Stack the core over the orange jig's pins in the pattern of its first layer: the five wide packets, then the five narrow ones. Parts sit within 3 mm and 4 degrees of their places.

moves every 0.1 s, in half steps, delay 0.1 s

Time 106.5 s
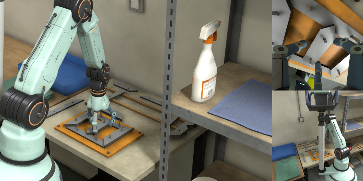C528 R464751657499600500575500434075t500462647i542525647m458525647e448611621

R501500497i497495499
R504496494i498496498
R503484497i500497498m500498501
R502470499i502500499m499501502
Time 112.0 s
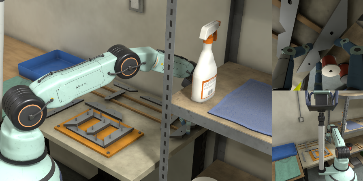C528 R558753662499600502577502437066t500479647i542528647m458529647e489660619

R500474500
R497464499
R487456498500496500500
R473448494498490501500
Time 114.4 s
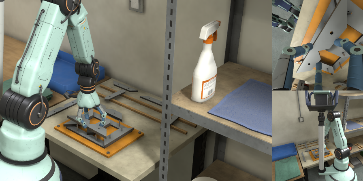C528 R453741644499600498568502573066t500479647i542529647m458529647e439600609

hold
hold
hold
R499500498502500499500
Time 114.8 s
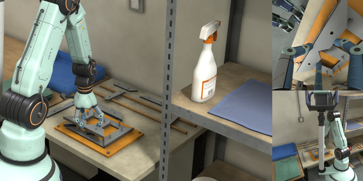C528 R451741644499600499566502575066t500479647i542529647m458529647e439600609

R499504496506500498500
R499508496506500498500
R499508498
R500508500
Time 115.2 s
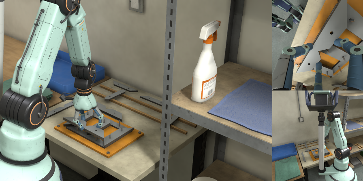C528 R451743644500600502566499575066t500479647i542529647m458529647e439600609

R500510500
R500512500
R500512500
R500514500
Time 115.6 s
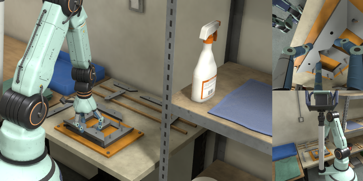C528 R451746644500600502566499575066t500479647i542528647m458529647e441603613

R500516500
R500512500
R500508500
R500506500
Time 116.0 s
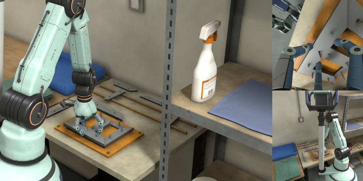C528 R451750644500600502566499575066t500479647i542528647m458528647e443605616

R500502500
hold
hold
Rt500482499i500493498m500493500
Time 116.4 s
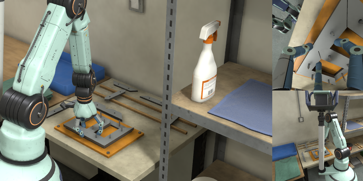C528 R451751644500600502566499575066t500479647i542528647m458528647e443605616

Rt500485498i500489497m500489500
Rt500486497i500488497m501487499
R496500495500500500500t500488499i500489497
Rt500495501i499491499m502489498
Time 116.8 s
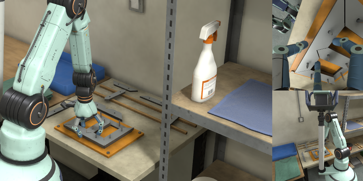C528 R452750644500600502566498575073t500464645i542523645m457524647e443605616

Rt500500502i499495501m503491498
hold
hold
hold
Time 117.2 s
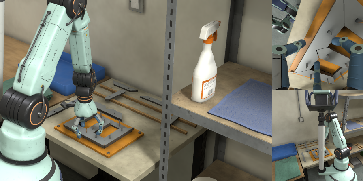C528 R452750645500600503566497575074t500460646i542521645m457523646e443605616

R499500498
R503498501
R503486501t500501500i500505501m500504501
R502472499i500510502m500510503
